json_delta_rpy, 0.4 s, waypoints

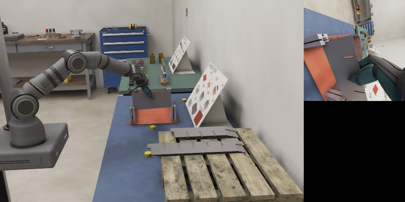R 578 393 929, 52 7 -85, -9 100 2, 0, tips 13 34 104, 20 45 105, 5 44 105. Base. Camera 529 -1194 1444, 3 95 -32, 100 -4 -3

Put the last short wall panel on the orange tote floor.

{"arm": {"position": {"x": 2.4, "y": -1.5, "z": -8.7}, "rotation": {"roll": 0.0, "pitch": 1.8, "yaw": -0.5}, "thumb": {"thumb_x": 0.8, "thumb_y": 13.7, "thumb_z": -4.9}, "index": {"index_x": -1.1, "index_y": -6.8, "index_z": -1.8}, "middle": {"middle_x": -0.8, "middle_y": -7.2, "middle_z": -3.6}}, "base": {"forward": 0.0, "left": 0.2, "turn_left": 0.0}}
